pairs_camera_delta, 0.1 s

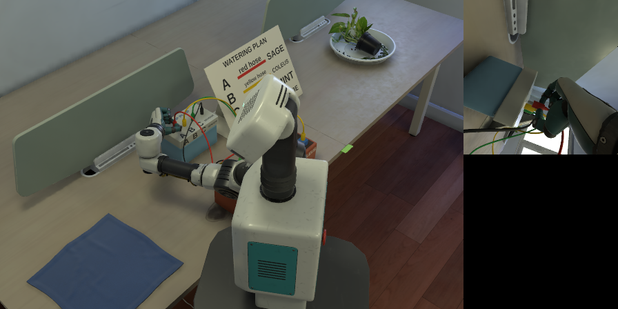R -188 -112 1806, 72 -16 68, -64 -54 54, 4, tips 18 31 106, 19 55 108, 6 45 63, -10 43 56, -22 41 51. Base. Camera 1296, 0 -74 -68

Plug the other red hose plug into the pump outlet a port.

position x=+0 y=+4 z=+4 rotation rx=-0.3 ry=+0.0 rz=-0.1 grip=-4 thumb thumb_x=-1 thumb_y=+2 thumb_z=-1 index index_x=+1 index_y=-7 index_z=-3 middle middle_x=+0 middle_y=+0 middle_z=+0 ring ring_x=+0 ring_y=+0 ring_z=+0 little little_x=+0 little_y=+0 little_z=+0 | base forward=+0 left=+0 turn_left=+0.0
